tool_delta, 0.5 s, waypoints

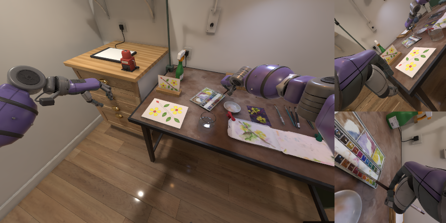R 395 433 605, 57 78 24, -44 5 89, 0, tips 18 37 106, 19 54 108, 6 45 63, -10 43 56. L -272 332 382, 20 96 20, -69 28 -67, 32, tips 15 -23 124, 21 -70 126, 4 -70 125, -13 -71 122. Base. Camera 522, 0 72 69, 100 0 0

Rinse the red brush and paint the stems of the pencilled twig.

R511496511t501511495i503487490m500500500r500500500 L500500500t500500500m500500500r500500500 B500500500
